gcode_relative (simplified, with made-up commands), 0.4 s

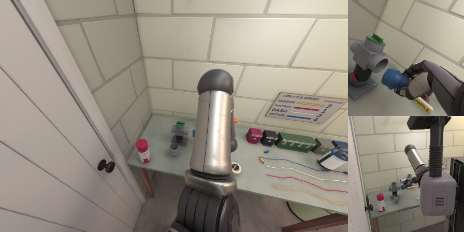R 218 -545 108, 52 -12 -85, 46 -80 39, 28, tips 13 18 104, 18 58 105, 4 58 106, -10 56 103. Base. Head -57 41. Camera 95 -74 642, 41 -63 -66, -84 -54 0

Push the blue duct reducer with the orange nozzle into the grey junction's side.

G91 G1 X12.2 Y6.2 Z0.7 A4.7 B-3.2 C-3.4 S13.1
